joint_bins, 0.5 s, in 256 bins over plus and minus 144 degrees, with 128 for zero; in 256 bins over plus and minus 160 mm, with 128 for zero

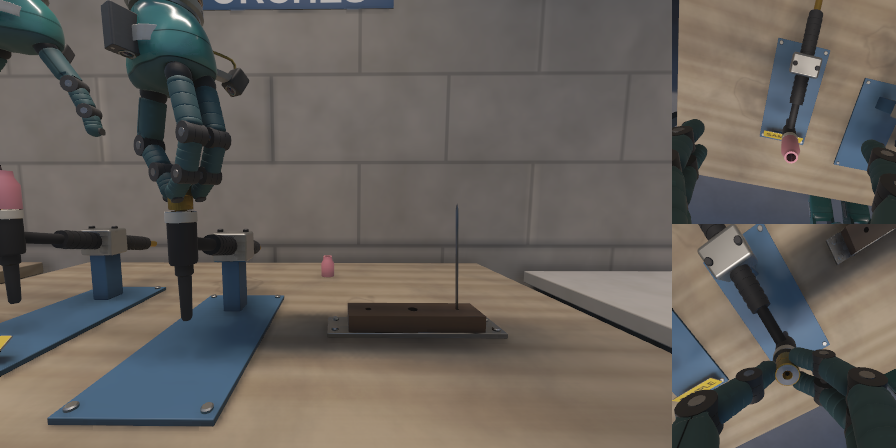R joints 138 28 -85 80 -66 89 28, 459 93 175, 1 -1 -100, -61 -79 1, 9, tips 0 -13 145, 12 12 146, -12 14 146. L joints 127 70 -76 68 -77 109 -61, 582 314 257, 0 0 -100, 0 -100 0, 126, tips 0 75 145, 12 -74 147, -12 -74 147. Torso joints 391. Base. Camera 188 -15 161, 98 -15 -9, -15 -99 0

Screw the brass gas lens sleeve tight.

133 128 121 128 134 123 180 0 128 128 128 128 128 128 128 128 128 128 128 128 128 128 128 128 255 128 128 128 128 128 128 128 128 128 128 128 128 128
